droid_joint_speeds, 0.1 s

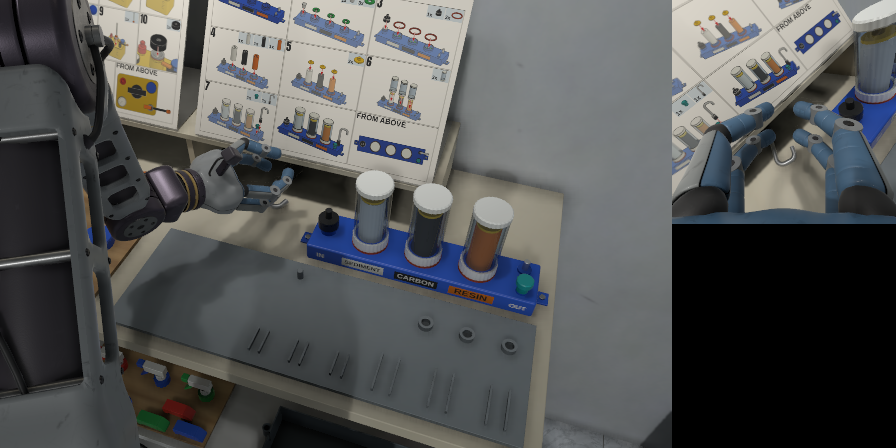R joints -31 46 110 -111 62 -87, 943 149 126, 83 -47 -31, -56 -72 -42, 21, tips 18 -18 147, 18 18 147, -18 18 147, -18 -19 147. Torso joints 392. Camera 287 -162 748, 66 21 -72, 32 -95 2

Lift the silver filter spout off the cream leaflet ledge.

[-0.02, 0.27, -0.08, -0.65, -0.03, -0.68, 0.84, 0.000, 0.000, 0.000, 0.000, 0.000, 0.000, 0.000, 0.000, 0.000, 0.000, 0.000, 0.000, 0.000]
